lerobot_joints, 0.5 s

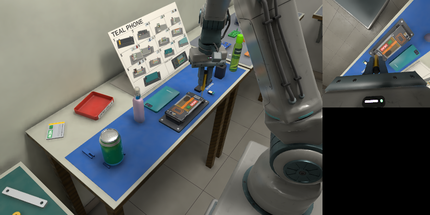R joints -14 26 -60 123 32 49 161, 382 -235 853, 0 1 -100, 73 69 1, 14. Torso joints 404. Base. Camera 120 431 1359, 41 -62 -67, -84 -55 0
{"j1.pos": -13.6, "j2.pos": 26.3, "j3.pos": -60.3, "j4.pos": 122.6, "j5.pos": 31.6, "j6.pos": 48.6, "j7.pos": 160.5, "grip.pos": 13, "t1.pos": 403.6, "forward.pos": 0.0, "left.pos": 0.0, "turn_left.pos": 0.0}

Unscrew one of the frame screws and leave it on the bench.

{"j1.pos": -4.8, "j2.pos": 21.9, "j3.pos": -48.4, "j4.pos": 122.7, "j5.pos": 23.9, "j6.pos": 45.0, "j7.pos": 119.4, "grip.pos": 0, "t1.pos": 404.0, "forward.pos": 0.1, "left.pos": 0.0, "turn_left.pos": 0.0}
